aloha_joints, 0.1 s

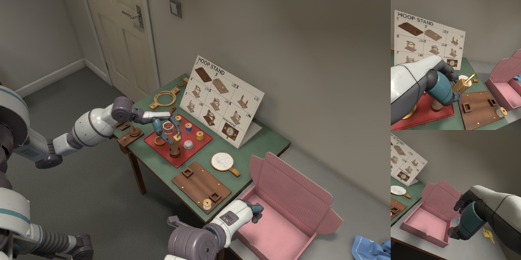R joints 69 78 -49 126 52 -48 34, 667 -324 323, 34 3 -94, 88 34 33, 56, tips 21 20 153, 30 96 155, 6 96 154. L joints 18 23 2 128 35 -67 56, 623 195 161, 28 -69 -66, -92 -39 2, 20, tips 21 -37 153, 33 -77 155, 9 -77 154. Torso joints 508. Base. Camera 430 -628 1164, 22 62 -75, 93 -36 -3
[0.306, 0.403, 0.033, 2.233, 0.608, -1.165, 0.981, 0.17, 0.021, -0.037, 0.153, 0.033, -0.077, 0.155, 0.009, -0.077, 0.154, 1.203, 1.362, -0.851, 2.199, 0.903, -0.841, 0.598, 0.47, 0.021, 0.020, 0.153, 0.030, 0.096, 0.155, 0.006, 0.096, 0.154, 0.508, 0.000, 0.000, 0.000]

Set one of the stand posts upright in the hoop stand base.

[0.277, 0.304, 0.005, 2.196, 0.623, -1.012, 0.967, 0.04, 0.024, -0.067, 0.142, 0.031, -0.061, 0.149, 0.008, -0.064, 0.148, 1.203, 1.362, -0.851, 2.199, 0.903, -0.840, 0.598, 0.47, 0.022, 0.020, 0.153, 0.030, 0.096, 0.155, 0.006, 0.096, 0.154, 0.508, 0.000, 0.000, 0.000]
